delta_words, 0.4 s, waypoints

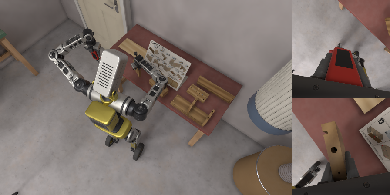R -108 1444 989, -14 95 27, 88 0 47, 18. L -408 1188 940, 0 100 -1, 98 0 -21, 42. Base. Camera 1580, -2 90 43, 100 2 0

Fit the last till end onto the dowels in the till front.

R right 53 up 71 near 71 tipnear 2 ccw 16 tipright 3 close 18 L up 1 near 1 close 10 B500500500
